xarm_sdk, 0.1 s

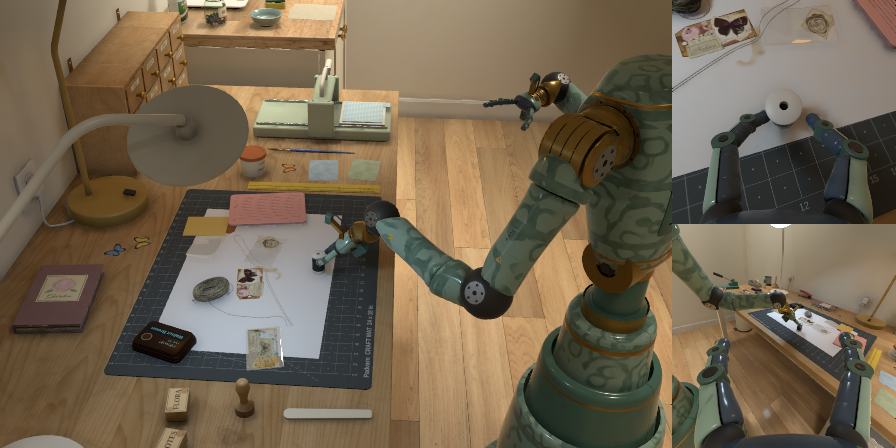R 356 -65 245, -2 100 -7, 98 3 17, 83, tips 0 -50 96, 0 49 97. L 439 356 39, 63 30 -72, 43 -90 0, 28, tips 0 23 96, 0 -16 97. Camera -513 1136 940, 63 -54 -56, -65 -76 0
right.set_servo_cartesian([355.8, -64.7, 245.1, 112.1, -79.1, 159.5])
right.set_gripper_position(850)
right.move_thumb(0.0, -49.5, 96.4)
right.move_index(0.0, 49.0, 96.9)
left.set_servo_cartesian([438.6, 356.4, 39.1, -180.0, -44.1, 25.4])
left.set_gripper_position(283)
left.move_thumb(0.0, 23.1, 96.1)
left.move_index(0.0, -15.5, 96.7)

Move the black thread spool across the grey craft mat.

right.set_servo_cartesian([355.6, -64.7, 245.1, 111.8, -79.1, 159.7])
left.set_servo_cartesian([445.3, 360.3, 31.8, -180.0, -44.2, 25.4])
left.set_gripper_position(194)
left.move_thumb(0.0, 18.0, 96.2)
left.move_index(0.0, -10.6, 96.7)
